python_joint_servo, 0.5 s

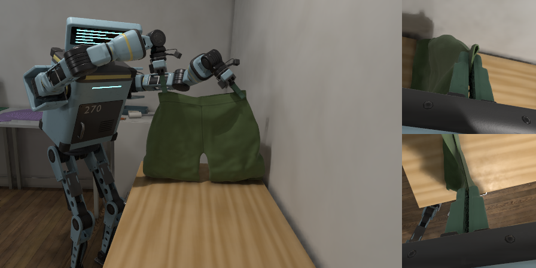R joints 136 9 -81 75 -81 99 29, 529 9 1205, 22 8 -97, 63 -77 8, 3. L joints 119 13 -62 46 40 -82 -114, 781 227 1196, 68 22 -70, 54 -79 28, 4. Torso joints 437. Base. Camera 1405 -951 1370, -55 79 -26, 81 59 6
right.servo_j([2.376, 0.149, -1.413, 1.302, -1.419, 1.720, 0.500])
right.gripper.move(0.003)
left.servo_j([2.077, 0.231, -1.080, 0.809, 0.702, -1.433, -1.985])
left.gripper.move(0.004)
torso.move(0.437)
base.move(0.000, 0.000, 0.000)

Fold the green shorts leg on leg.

right.servo_j([2.377, 0.148, -1.413, 1.302, -1.418, 1.721, 0.502])
right.gripper.move(0.005)
left.servo_j([2.076, 0.234, -1.080, 0.813, 0.701, -1.433, -1.983])
left.gripper.move(0.005)
